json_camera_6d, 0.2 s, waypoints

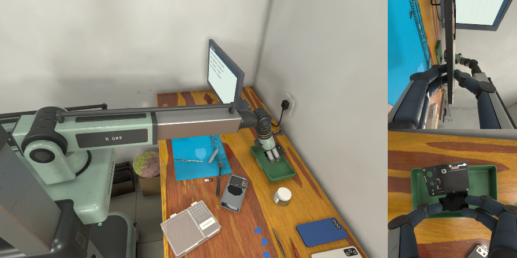R 331 114 977, 35 63 69, 28 63 -72, 35, tips 0 -25 129, 12 30 131, -12 23 129. L -81 -37 1048, 98 13 -14, 0 -75 -66, 1, tips 0 9 144, 12 -10 146, -12 -8 146. Camera 796, 0 -75 -67
{"right": {"position": [0.331, 0.114, 0.977], "rotation": [0.896, -0.442, -0.042, 0.279, 0.634, -0.721], "gripper": 0.035, "thumb": [0.000, -0.025, 0.129], "index": [0.012, 0.030, 0.131], "middle": [-0.012, 0.023, 0.129]}, "left": {"position": [-0.081, -0.037, 1.048], "rotation": [0.194, -0.652, 0.733, 0.003, -0.747, -0.665], "gripper": 0.001, "thumb": [0.000, 0.009, 0.144], "index": [0.012, -0.010, 0.146], "middle": [-0.012, -0.008, 0.146]}}

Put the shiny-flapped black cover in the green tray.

{"right": {"position": [0.332, 0.122, 0.982], "rotation": [0.896, -0.442, -0.042, 0.279, 0.634, -0.721], "gripper": 0.019, "thumb": [0.000, -0.022, 0.128], "index": [0.012, 0.023, 0.129], "middle": [-0.012, 0.022, 0.130]}, "left": {"position": [-0.081, -0.037, 1.048], "rotation": [0.194, -0.652, 0.733, 0.002, -0.747, -0.665], "gripper": 0.000, "thumb": [0.000, -0.021, 0.125], "index": [0.012, 0.022, 0.125], "middle": [-0.012, 0.020, 0.129]}}
